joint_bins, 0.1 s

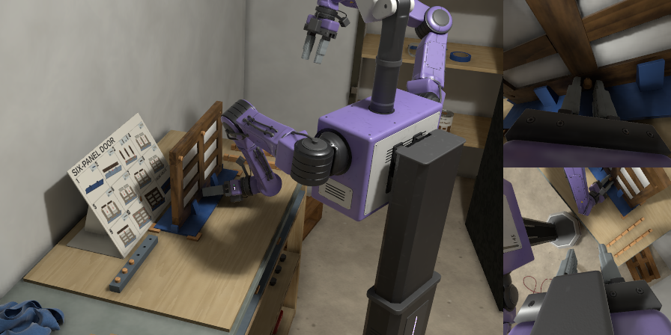R joints 156 43 61 100 3 -105 -6, 401 -122 1345, 0 34 -94, 100 0 0, 40. L joints 96 -3 29 91 -97 -112 -18, 556 175 899, 75 60 -27, 42 -76 -50, 24. Torso joints 830. Base. Camera -711 1219 1924, 62 -61 -49, -69 -72 3

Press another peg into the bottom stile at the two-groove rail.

128 128 128 128 128 128 128 108 131 131 131 132 127 135 123 65 128 128 128 128
